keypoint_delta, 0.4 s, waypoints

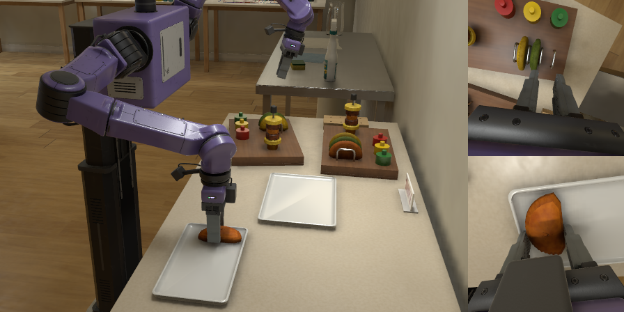R -39 623 1051, 0 100 0, -10 0 -99, 55. L 165 433 1766, -26 97 -1, -3 0 100, 25. Base. Camera 649, 0 39 92, 100 -1 0

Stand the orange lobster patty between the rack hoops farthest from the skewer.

R503478507499499497501500506 L489484482504505468507493469 B500500500
